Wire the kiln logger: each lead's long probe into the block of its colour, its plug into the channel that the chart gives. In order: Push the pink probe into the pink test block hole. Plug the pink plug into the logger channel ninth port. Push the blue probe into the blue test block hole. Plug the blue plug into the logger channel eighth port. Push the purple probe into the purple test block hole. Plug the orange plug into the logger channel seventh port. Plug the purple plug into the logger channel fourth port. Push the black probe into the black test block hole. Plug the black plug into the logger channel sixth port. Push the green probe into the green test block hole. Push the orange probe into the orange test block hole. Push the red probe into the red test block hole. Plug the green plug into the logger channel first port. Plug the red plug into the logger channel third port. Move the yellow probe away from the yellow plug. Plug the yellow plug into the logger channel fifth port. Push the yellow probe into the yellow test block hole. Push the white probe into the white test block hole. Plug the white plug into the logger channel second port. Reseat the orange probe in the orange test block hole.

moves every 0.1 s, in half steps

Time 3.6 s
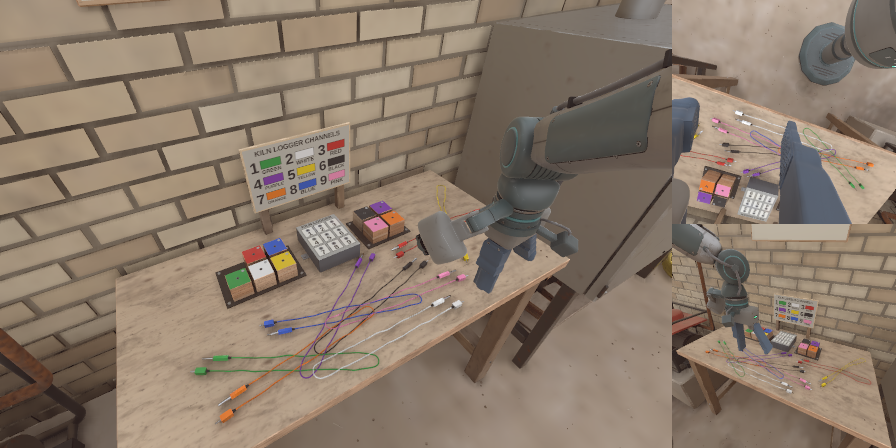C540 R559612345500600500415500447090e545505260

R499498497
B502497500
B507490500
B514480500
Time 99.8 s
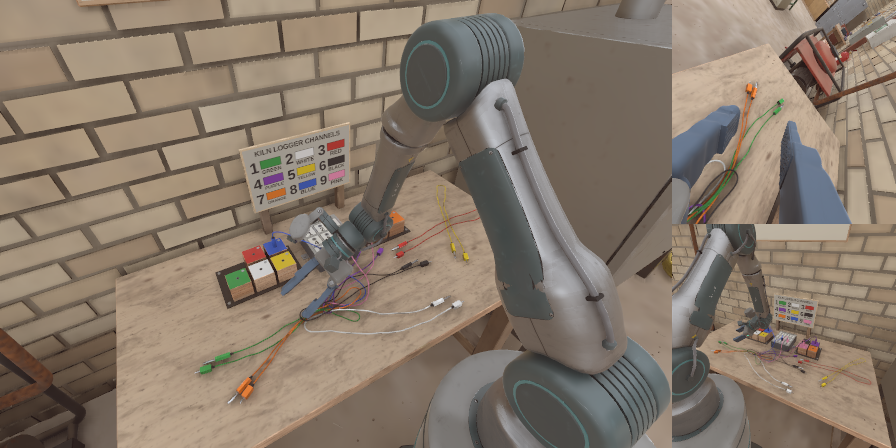C540 R462648365424554465437452562054e533526356

R436518386464524482500
R440520391464522479500
R444522396466522479500
R450524408474518481500
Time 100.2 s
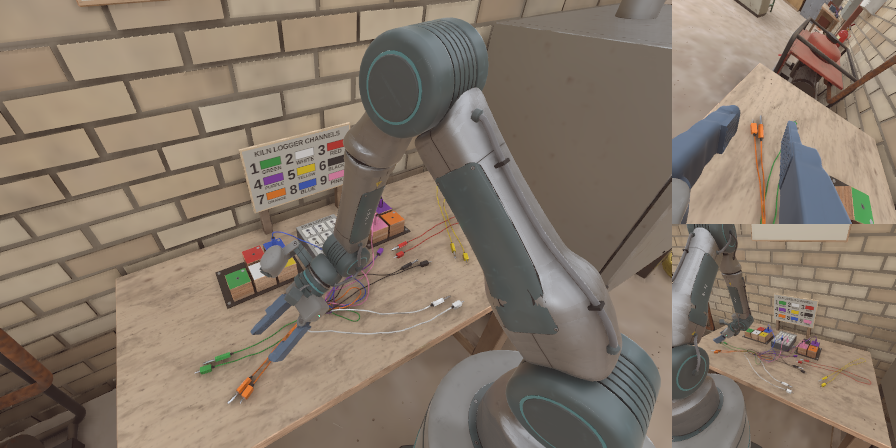C540 R449653344426557463444479580054e520526346

R460524421479514484500
R472520445486508492500
R483516466
R492512484499500498500
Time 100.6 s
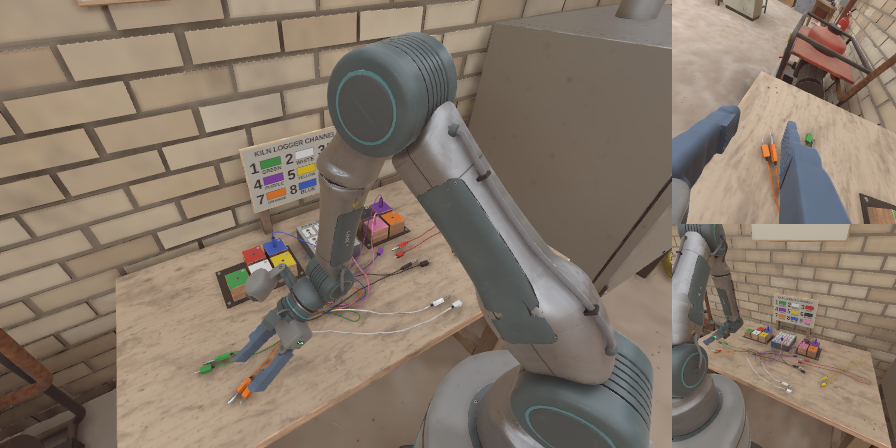C540 R443658333428558462447489584054e512528341

R498506491
hold
R504498499
R503498500
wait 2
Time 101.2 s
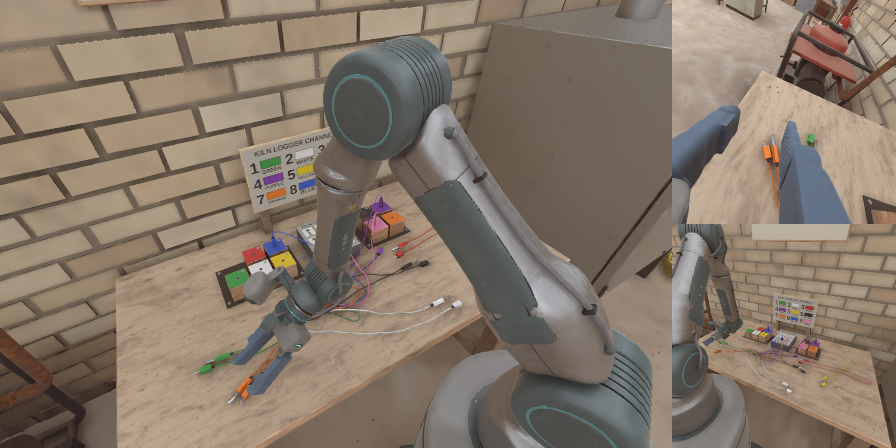C540 R443658333428559462447489584054e511529340

hold
hold
hold
R505498503
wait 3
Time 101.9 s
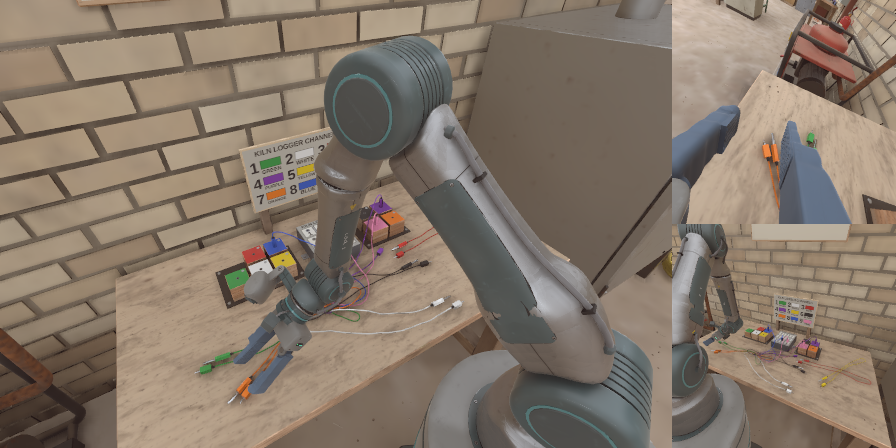C540 R443659333428559462447489584054e511529341

R504492499500500500487
R503488500
R502484499500496503500
R499484498498494507500
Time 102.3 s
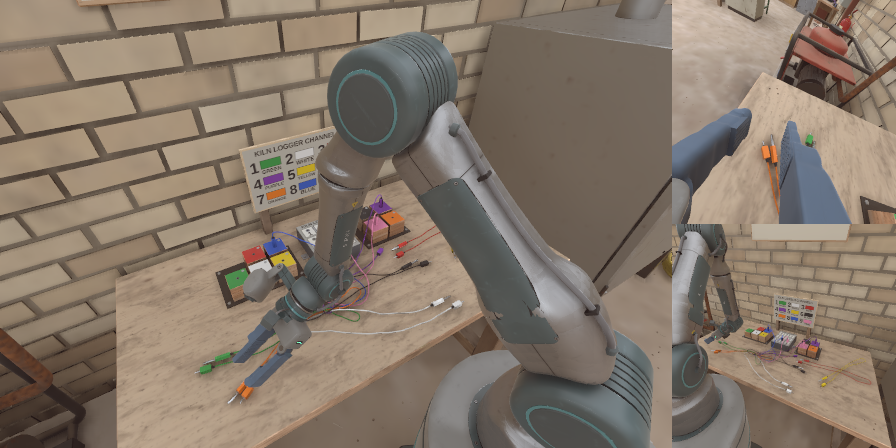C540 R443656333428558461446488583041e512528340

R499490498496488508500
R496498498495484509500
R493506497493482510500
R493514497492480510500
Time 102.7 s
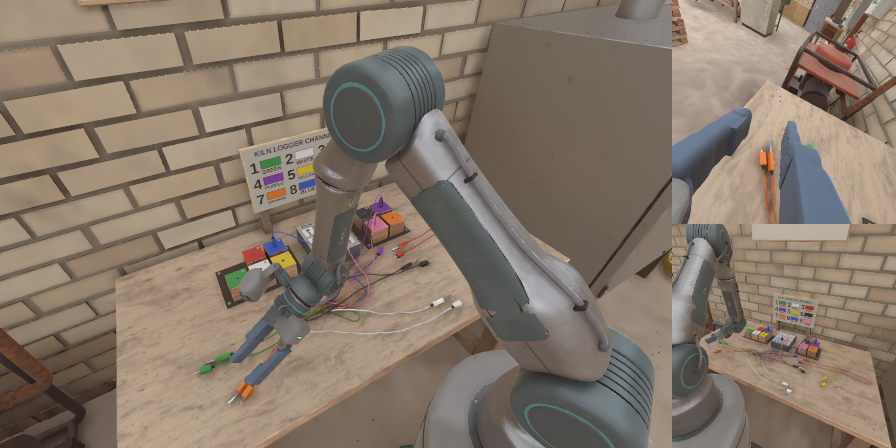C540 R442657333430551451437488577041e510532344

R494522497491476509500
R494528496489472510500
R494538496488468509500
R495546497490464509500
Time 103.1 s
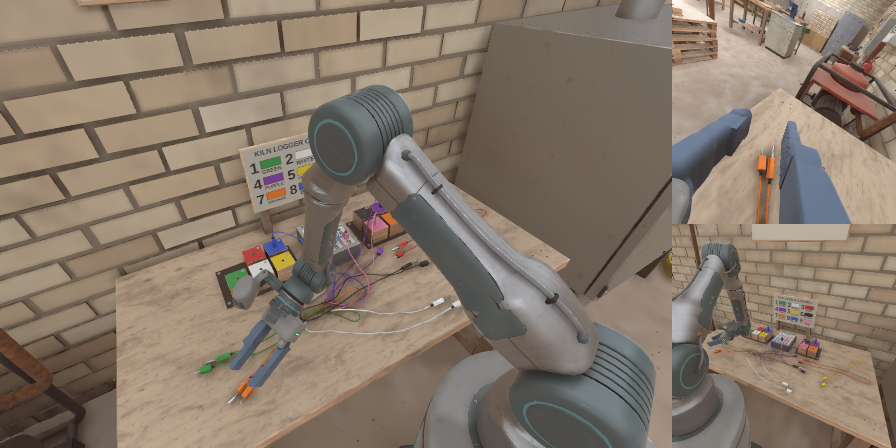C540 R440664332439543433423489563041e504545352

R495552497491464508500
R496552498490468507500
R498546498494480504500
R502536498498490502500
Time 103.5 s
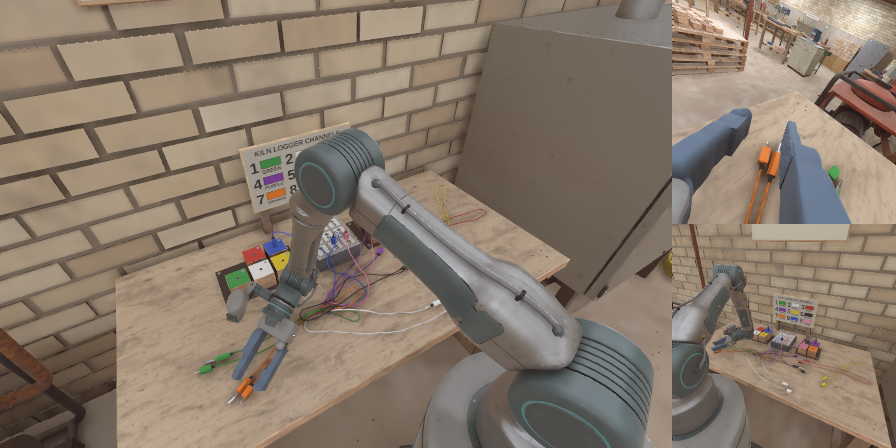C540 R439674332452537421413489548041e498562359

R502520499
R502510499
hold
R502498499500500500500
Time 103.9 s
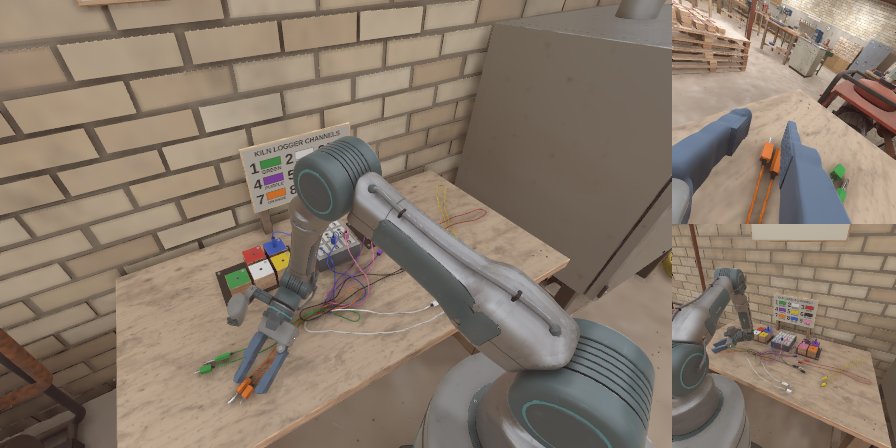C540 R439677332453537420412489547041e496565359

hold
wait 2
R500504508500502500468
R496510515
R496522515
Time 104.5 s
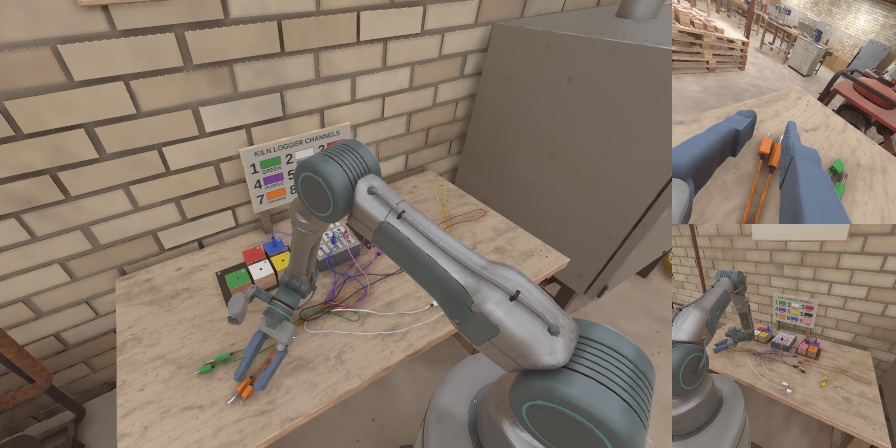C540 R438679333452537420413489547035e496567360

R498530508
R501526502
R502514501
R502506501
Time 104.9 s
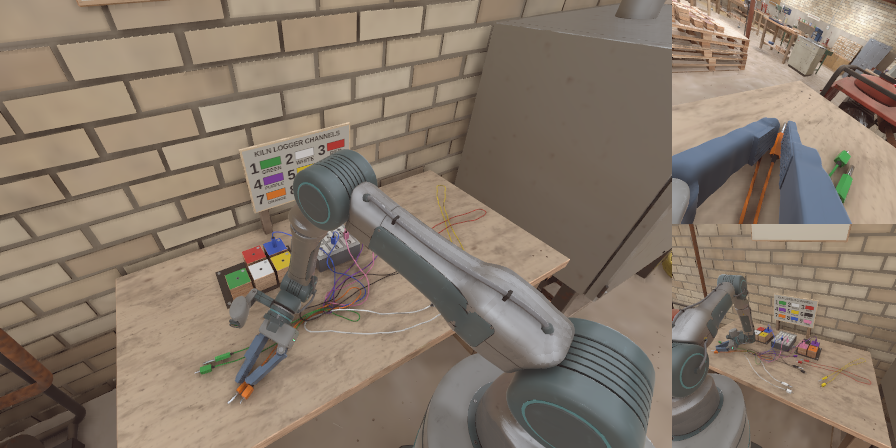C540 R438684335452537420413489547008e495572362

R502504501
R497502503
R492500506
R487500509
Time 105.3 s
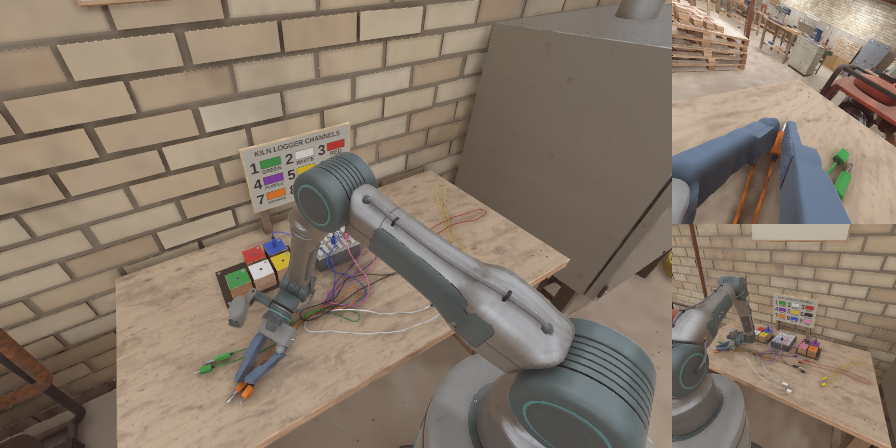C540 R436685336452537420413489547008e495573362

R484500512
R482500512
R482498512500502500510
R490492507
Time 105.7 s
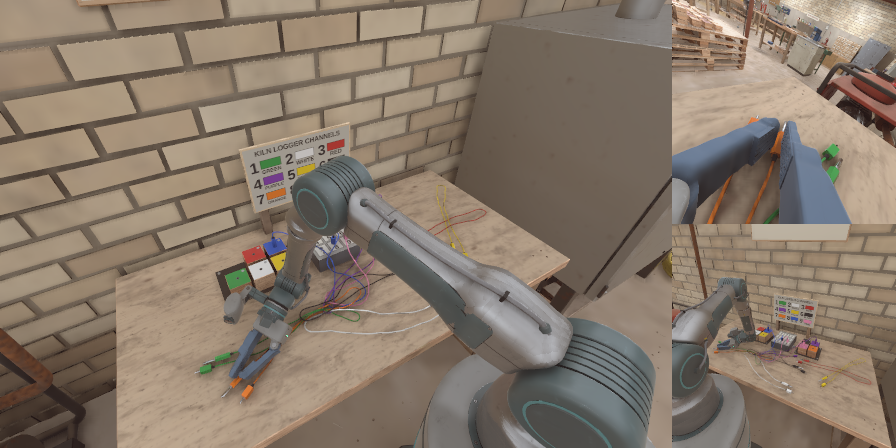C540 R433685338452537420413489548008e494575362

R498486501502500501533
R508482492502500500500
R517484482
R525484473
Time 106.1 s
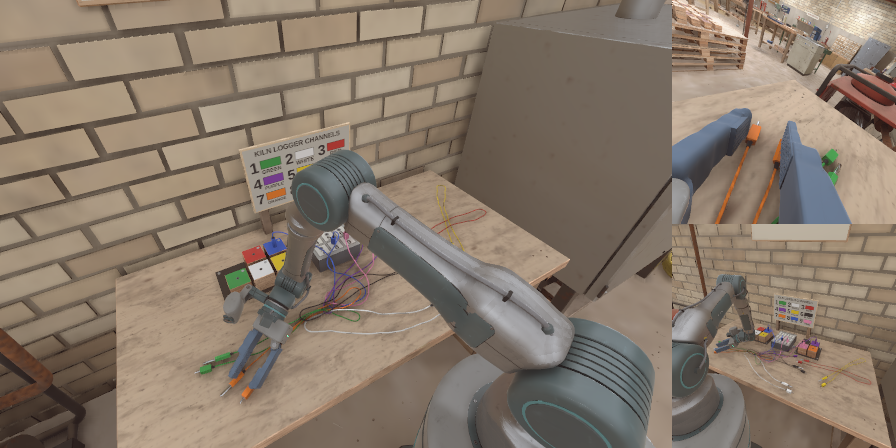C540 R434682336452537421413489548041e495572361

R529484468
R525486473
R516490483
R508494492
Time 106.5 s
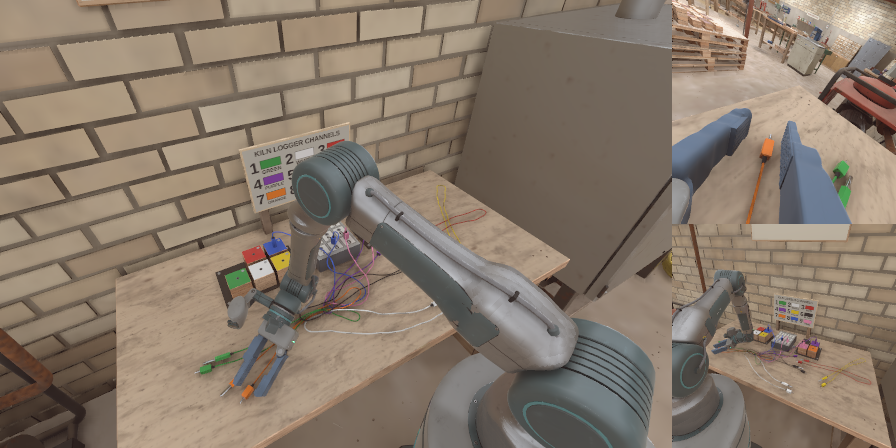C540 R438680332452537421413489548041e496567360

hold
hold
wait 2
R502506499500502500480
R502516499
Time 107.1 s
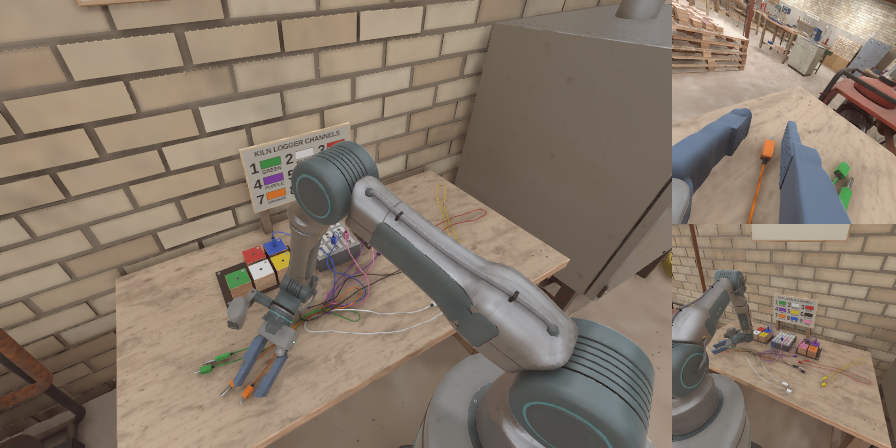C540 R438681331452537421413489548041e495567359

R502526499
R502530500
R502524499
R504514499500500500495
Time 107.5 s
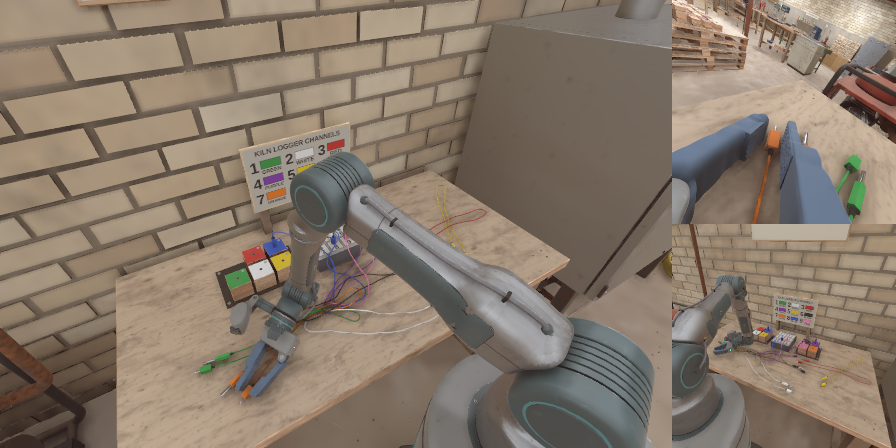C540 R438686331451537421413489548021e494573361

R502508499
R502506500
hold
R502504500502502500484
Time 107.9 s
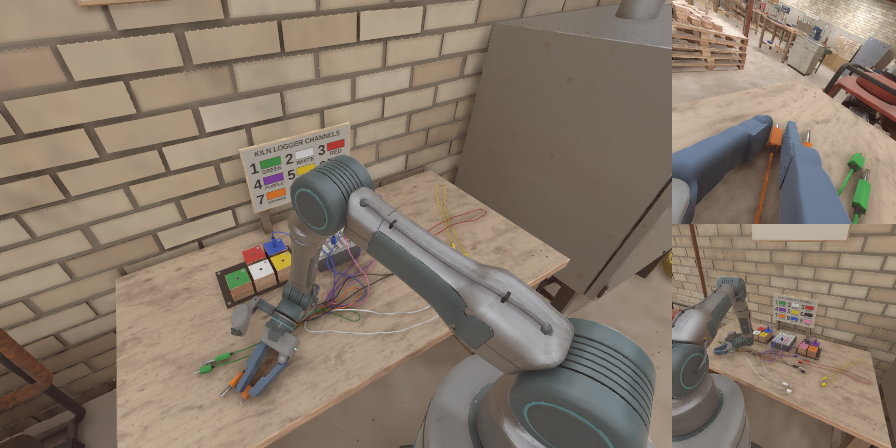C540 R438687331452537421413490548016e494574361

hold
hold
R502502500500500500500
hold
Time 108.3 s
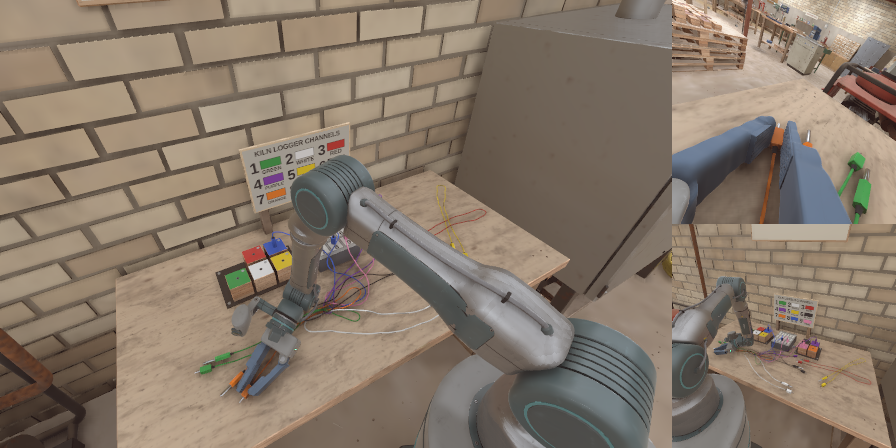C540 R438688331451537421413489549013e494574361

hold
R502498500502500500500
R503494503
R505484512502500499500
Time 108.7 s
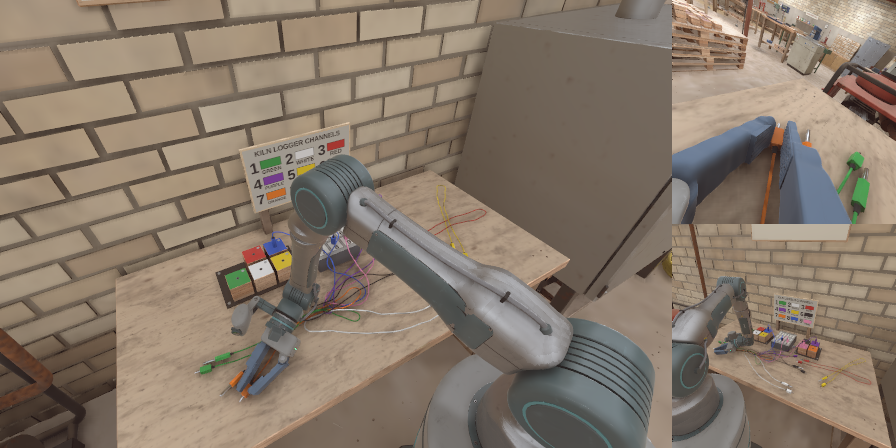C540 R438687332451537421413489549013e494574361

R512474519501500496500
R518468532502496490500
R523466546505494483500
R528464561509494476500
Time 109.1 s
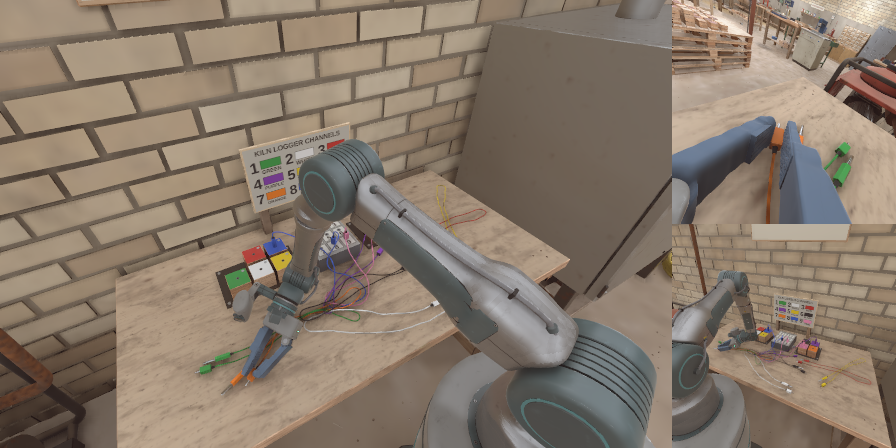C540 R441682338455542421412495547013e498568362

R533462570514494470500
R538462580517494466500
R539462586521496463500
R541464591525498462500
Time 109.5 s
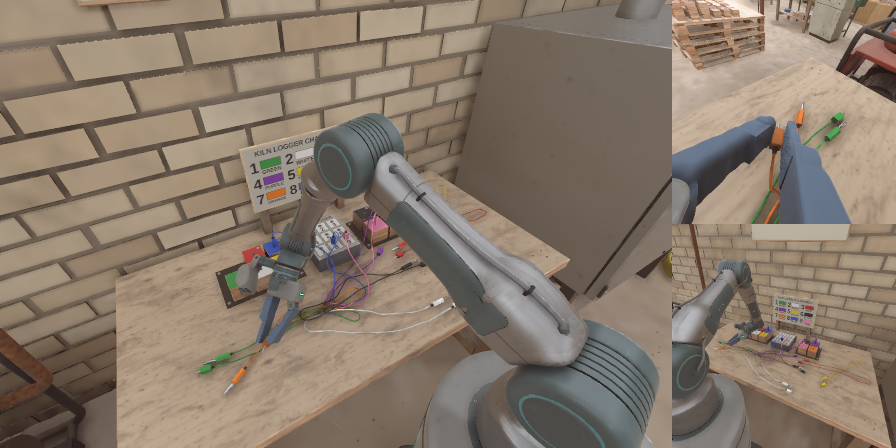C540 R449674357472561426411512545013e505558363

R539464593527500461500
R541466593531502460500
R541468592534506461500
R540470594536510463500
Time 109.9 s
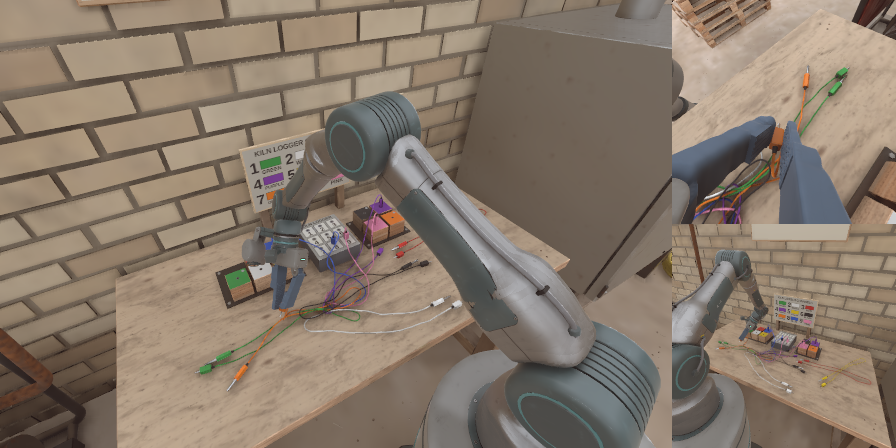C540 R457668376489581442418526552013e509550362

R540470595538512462500
R539470597539514462500
R539470596541516464500
R538472596544518466500
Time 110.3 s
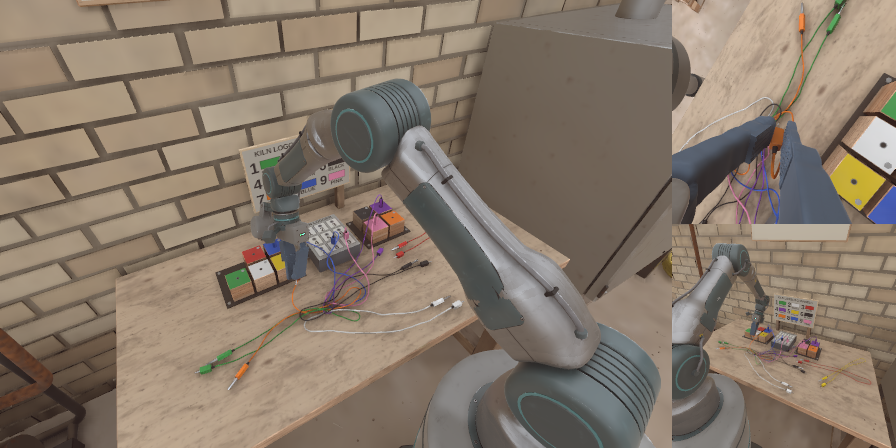C540 R465662396506594467432529568013e512545360

R539472597545518469500
R537472598546520472500
R537474600546522474500
R536478594546522475500
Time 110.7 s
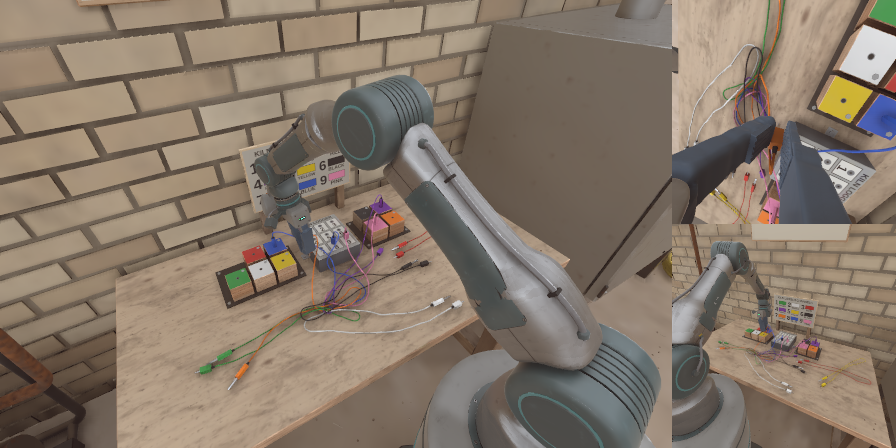C540 R472657414520598491447519582013e512543359

R531482587544520478500
R524486576542518483500
R520490565536516487500
R514498549524510492500
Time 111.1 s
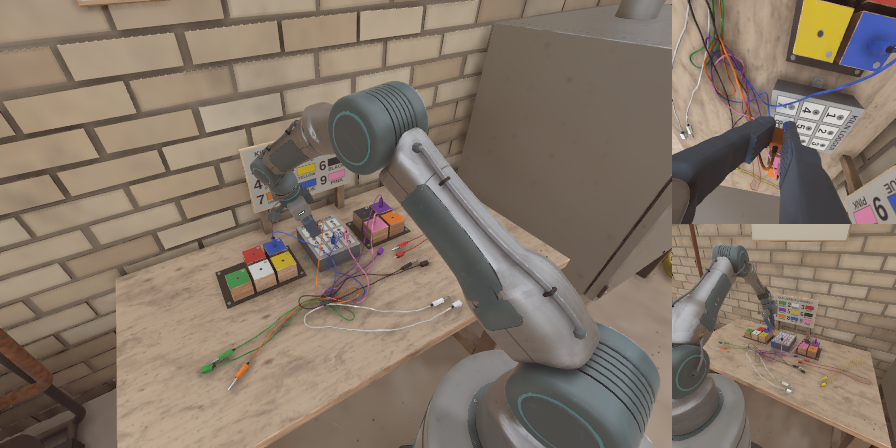C540 R477654432533593516461498592013e511546359

R508502536512504497500
R504506521505502498500
R502502510
hold
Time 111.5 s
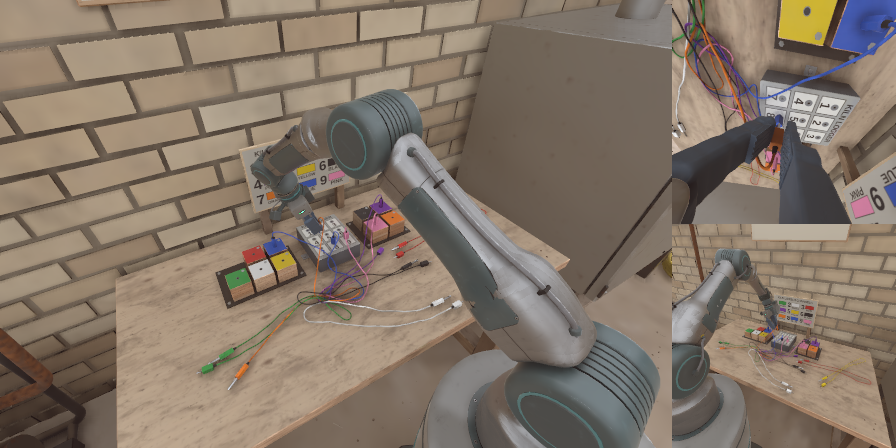C540 R478655437535592519463495593013e510549361

hold
hold
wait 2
R501510498
R502524496
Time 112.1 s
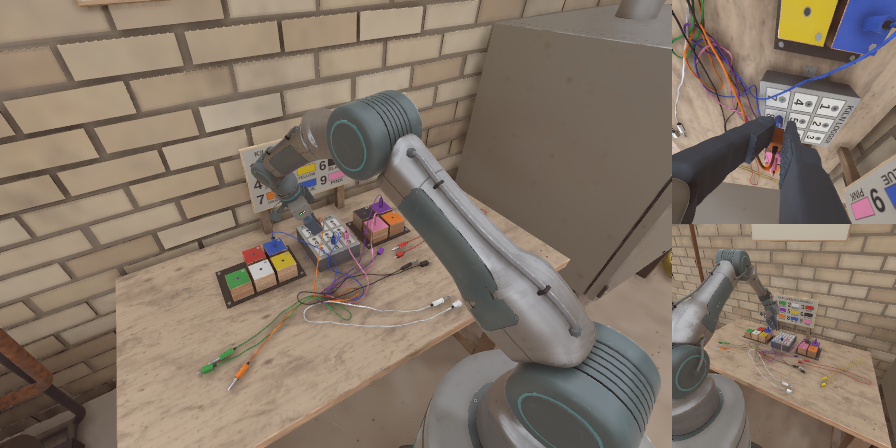C540 R478657436535592519463496593013e510549362

R502536496
R501538498499498502500
R501540498
R503538499
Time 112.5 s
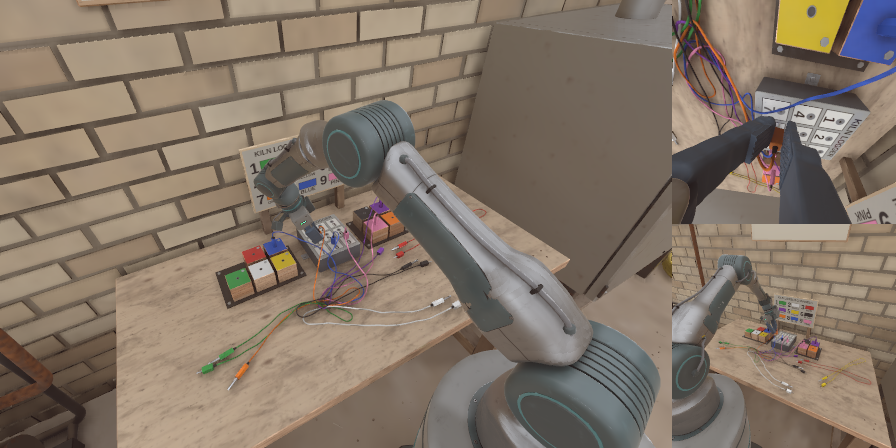C540 R477665436534592518462496592012e508553363

R503532499
R503526499
R503518499
R503514499
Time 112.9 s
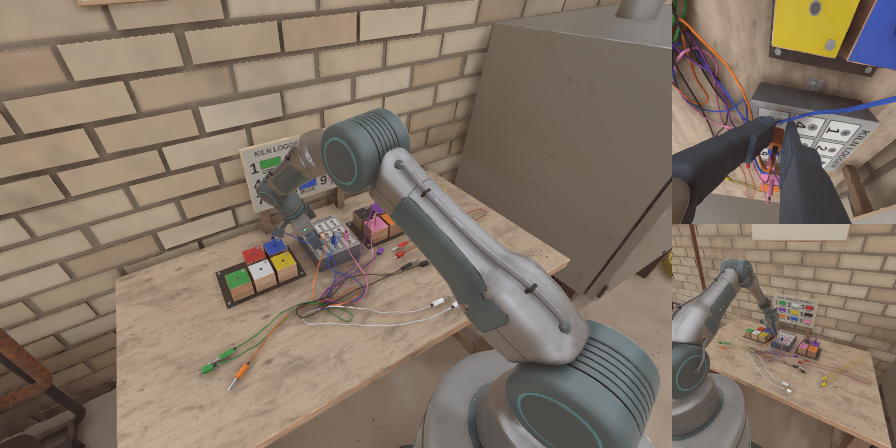C540 R477671436534592519462496592012e507557365

R501512498
R501510498
R501506498
hold
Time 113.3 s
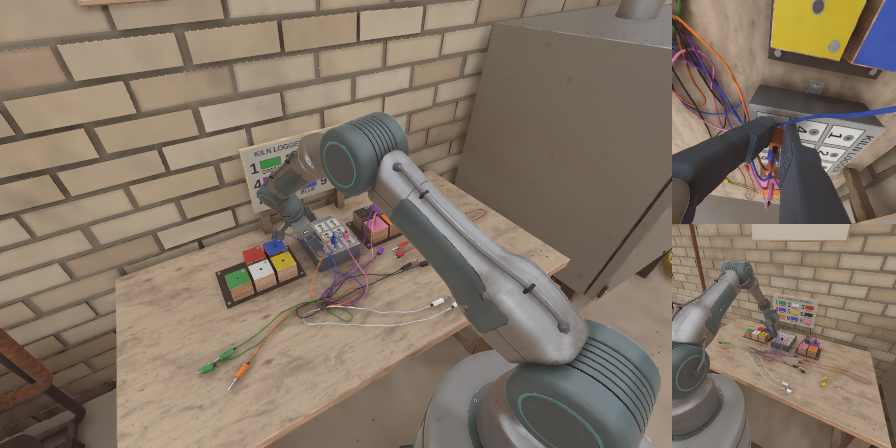C540 R478673436535592518462496592013e506558365

hold
hold
R499502497497500512500
R497504497493500523500
R497506497490500530500
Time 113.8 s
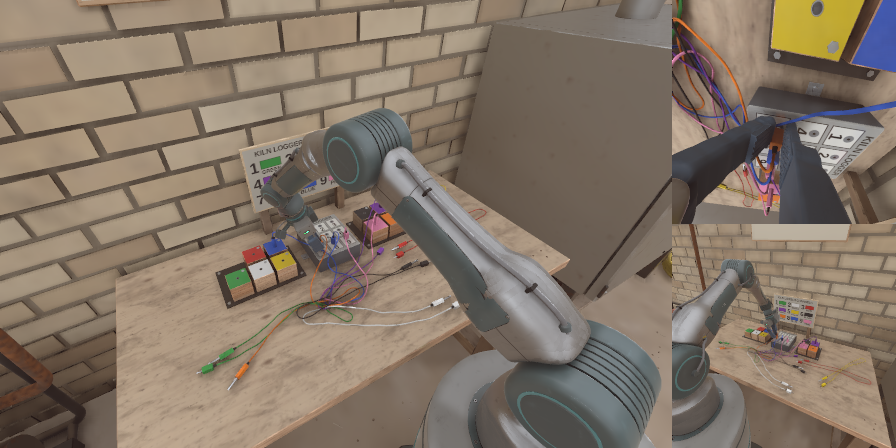C540 R478673436531594517462495592013e509556366

R498508495488498530500
R498514495492498520500
R500520494
R501526492
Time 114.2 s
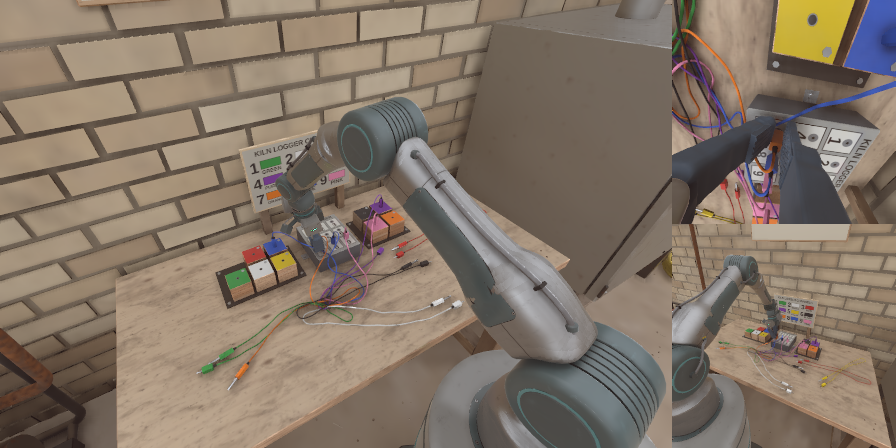C540 R477675436515598512462495592013e513554367

R503522493
hold
hold
R504512495
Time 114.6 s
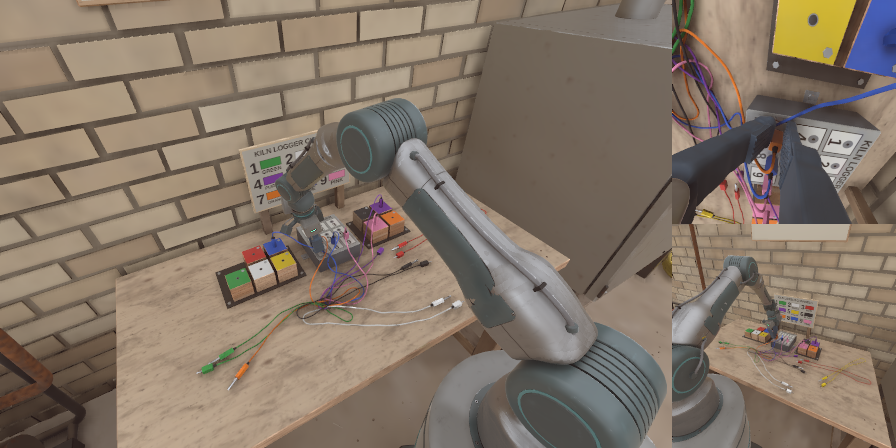C540 R477675436515598512462495592012e513554367

R503502497499502502510
R503500497499502502506
hold
hold
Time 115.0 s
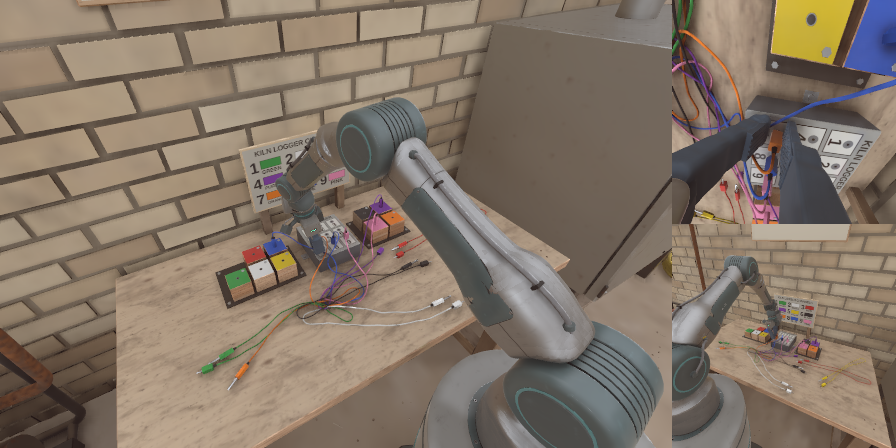C540 R477675436515598511462495592019e513554367

R503498497
R502492496500500500500
R501484498
R498464499
R496446500
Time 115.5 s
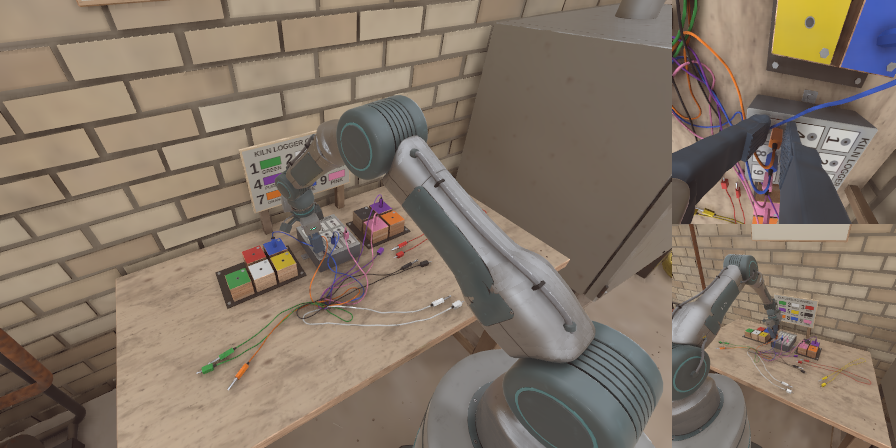C540 R476672436515598511462495592019e513552367

R502426501501494498500
R511420500502486494500
R522436501503470488500
R526464501503458479500
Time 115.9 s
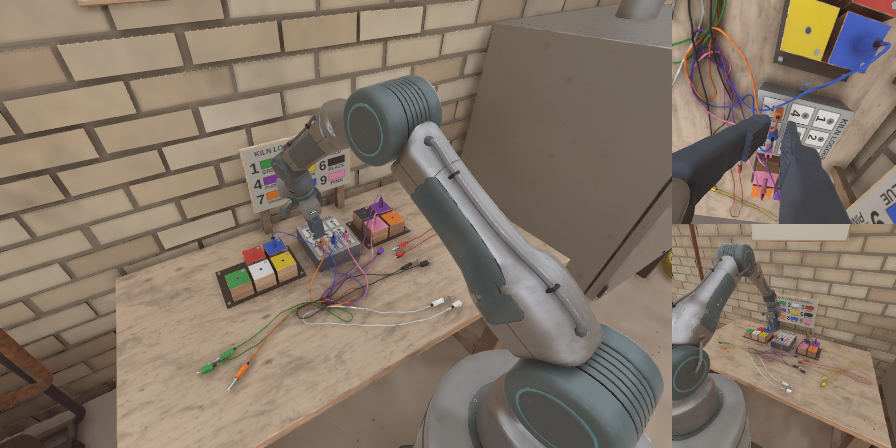C540 R478658436517597515452495588019e516544362

R529486502501450473500
R527490503500448471500
R532490502497448469500
R534492500497448469500
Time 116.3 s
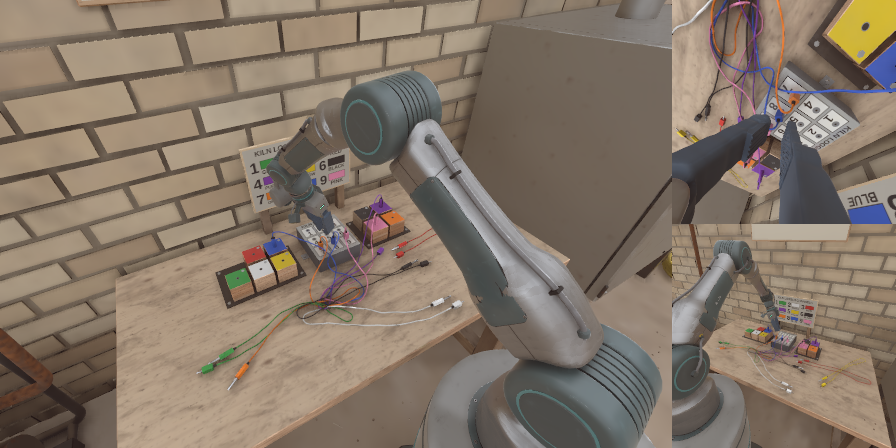C540 R484656437529593523424508565019e515542360

R533494502494448468500
R533496502493450468500
R533496503491452466500
R533498502490452465503
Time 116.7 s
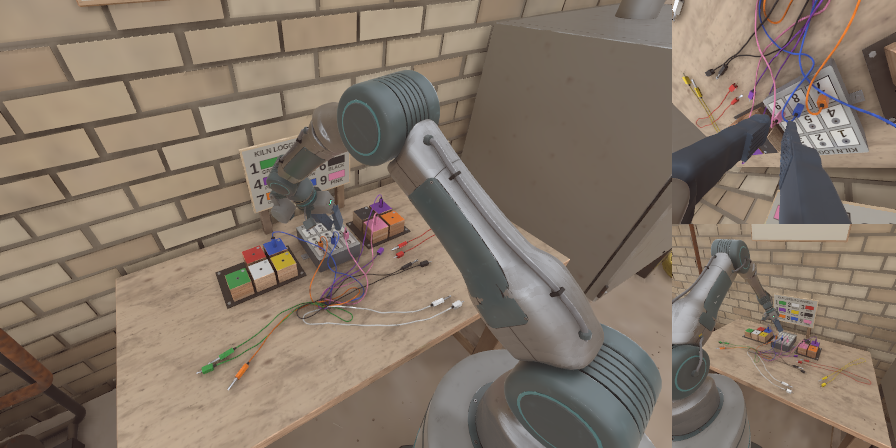C540 R489655438539587530411527537019e514542359

R532498501489452464500
R531500502489454463500
R530502501489454463500
R530502502486454464500
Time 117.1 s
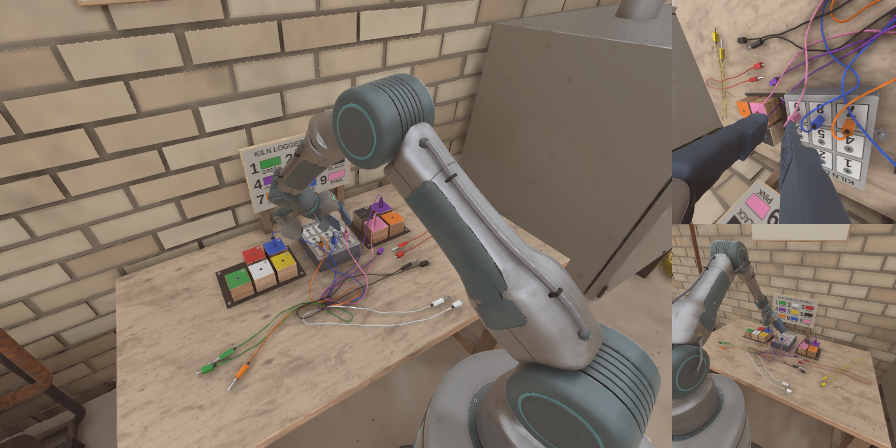C540 R496656439549577540416554499022e512543358

R532502501485456462500
R532502502485458461500
R531504502484458460500
R529504502482458462500
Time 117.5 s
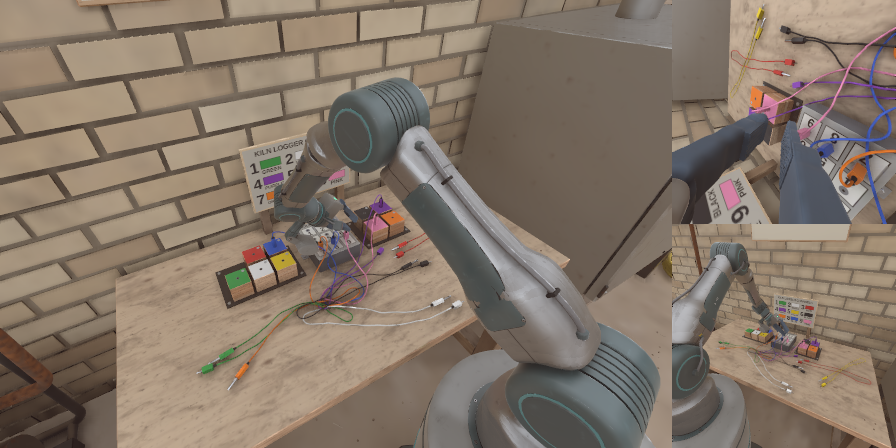C540 R502657439556568548439573468022e511544358

R530502502482460461500
R531504501483460459500
R529506502482460458500
R529508501480462459500
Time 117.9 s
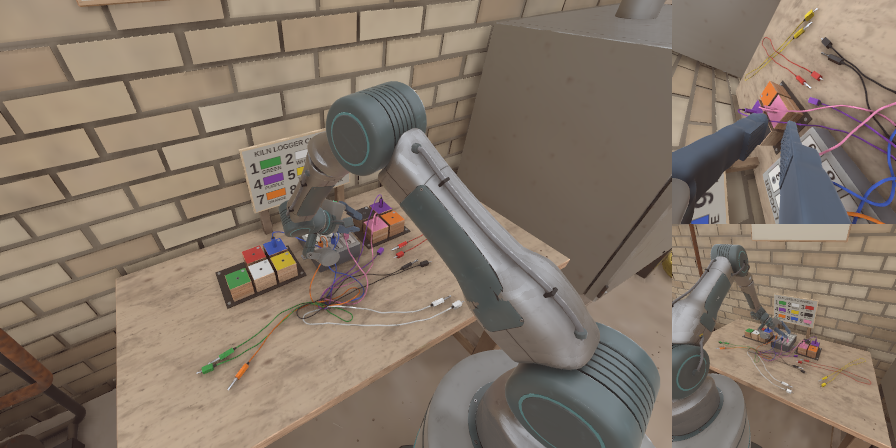C540 R507658440558559556470579447022e510546359

R529508503480464458500
R530508503480464457500
R530508502478464457500
R530510500478464458500
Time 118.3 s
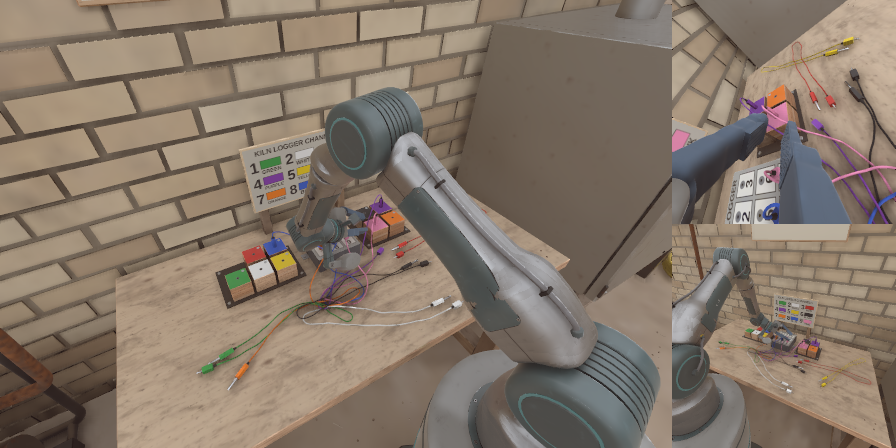C540 R514660441559549564515571431022e509548360

R528512503479464458500
R528514502478466456500
R527514502476466456500
R528516500477466456500
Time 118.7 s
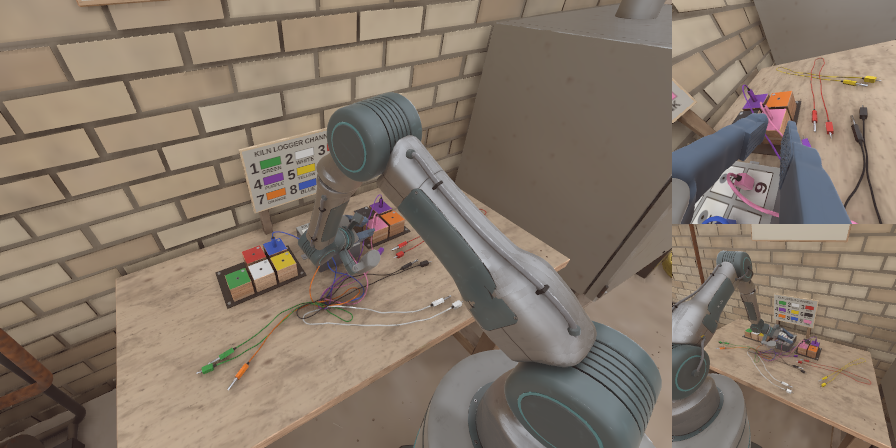C540 R518663441556543570548553430022e510550363

R530518501477466458500
R528520500477468458500
R523518502477470457500
R520520501478470459500
